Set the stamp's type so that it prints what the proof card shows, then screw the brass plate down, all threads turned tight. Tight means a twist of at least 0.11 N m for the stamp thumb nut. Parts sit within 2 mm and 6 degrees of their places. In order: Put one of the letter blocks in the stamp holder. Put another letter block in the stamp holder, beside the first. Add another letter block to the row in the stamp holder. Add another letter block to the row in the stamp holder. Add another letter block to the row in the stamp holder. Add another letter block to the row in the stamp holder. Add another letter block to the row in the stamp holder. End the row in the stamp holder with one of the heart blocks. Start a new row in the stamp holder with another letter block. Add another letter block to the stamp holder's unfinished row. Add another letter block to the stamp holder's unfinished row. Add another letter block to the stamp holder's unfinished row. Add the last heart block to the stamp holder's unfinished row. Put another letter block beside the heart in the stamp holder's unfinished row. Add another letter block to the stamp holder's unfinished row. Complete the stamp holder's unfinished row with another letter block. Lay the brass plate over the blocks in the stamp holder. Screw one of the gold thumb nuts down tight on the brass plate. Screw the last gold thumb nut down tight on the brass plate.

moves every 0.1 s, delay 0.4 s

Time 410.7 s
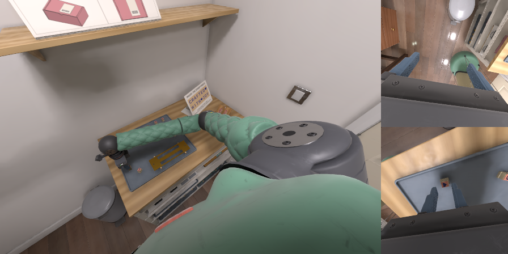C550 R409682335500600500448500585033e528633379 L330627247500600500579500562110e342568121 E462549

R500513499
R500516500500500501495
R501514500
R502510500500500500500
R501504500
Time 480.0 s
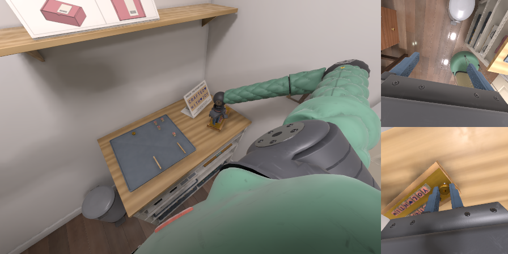C550 R547680416500600500419500442023e644562366 L328627247500600500579500562110e340568121 E462549

R501502498
R500502499
R500503499
hold
hold
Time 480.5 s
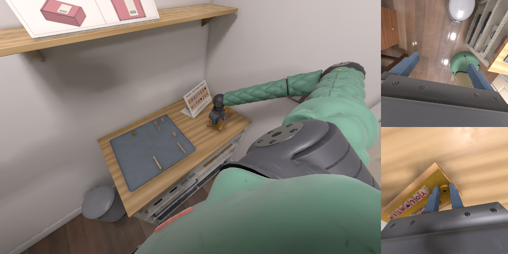C550 R547684416500600500419500442023e643564366 L328627247500600500579500562110e340568121 E462549

hold
hold
R500499499500512500500
R500499499500525500500
R500499499500538500500
R500499499500548500500
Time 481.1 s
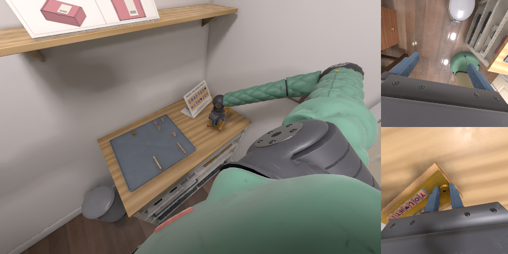C550 R547685416500600500419500442023e643565366 L328627247500600500579500562110e340568121 E462549

R500499499500554500500
R500499499500555500500
R500499499501554500500
R500499500501555500500
R500499500500554500500
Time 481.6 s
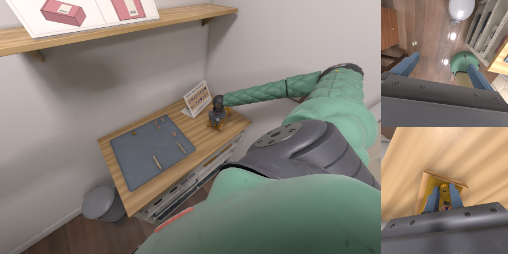C550 R547685416500600500400500503023e643565366 L328627247500600500579500562110e340568121 E462549

R500499500500554500500
R500499500500555500500e497502503
R500499500500555500500
R500499500500554500500
R501499500500555500500
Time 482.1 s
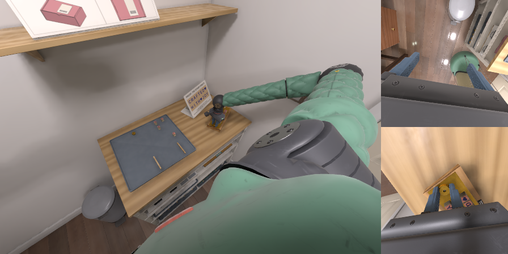C550 R546685416500600500451500587023e643565366 L328627247500600500579500562110e340568121 E462549

R501499500500555500500
R501499500500555500500
R501499500500554500500
R501499499500555500500
R501499499500556500500
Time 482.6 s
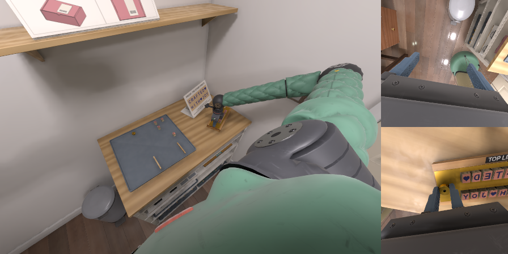C550 R546685417500600500550500587023e642565367 L328627247500600500579500562110e340568121 E462549

R501499499500555500500
R501499499500556500500
R501499499500554500500 L501499497
R501499499500554500500
R501499499500555500500
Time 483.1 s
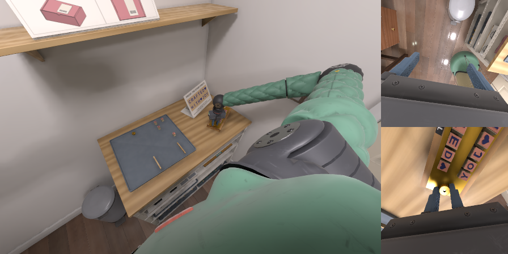C550 R547685417500600500600500501023e643565366 L328627247500600500579500562110e340568121 E462549

R501499499500555500500
R501499499500552500500
R501499499500543499500
R501499499500532500500
R501499499500517500500
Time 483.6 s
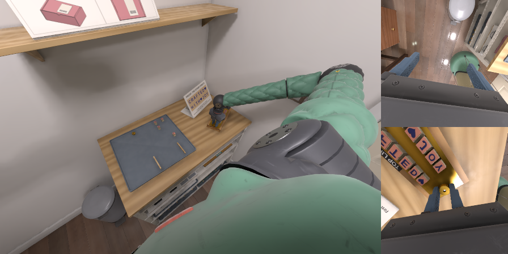C550 R547685417500600500553500415023e643565366 L328627247500600500579500562110e340568121 E462549

hold
hold
R501499499500500500510
hold
hold
